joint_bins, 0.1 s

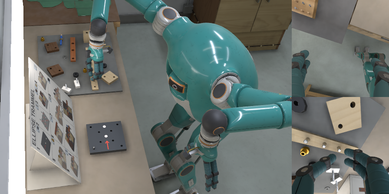R joints 119 94 -91 132 95 -65 -36, 435 -232 54, 17 17 -97, -16 98 14, 16, tips 0 -18 145, 12 16 147, -12 15 146. L joints 68 132 -30 106 -53 95 -77, 353 463 238, 0 0 -100, 0 -100 0, 126, tips 0 75 145, 12 -74 147, -12 -74 147. Torso joints 376. Base. Camera 929 986 1339, -37 -57 -73, -89 46 9

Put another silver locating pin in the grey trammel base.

126 127 127 129 125 130 129 33 128 128 128 128 128 128 128 128 128 128 128 128 128 128 128 128 255 128 128 128 128 128 128 128 128 128 128 128 128 128
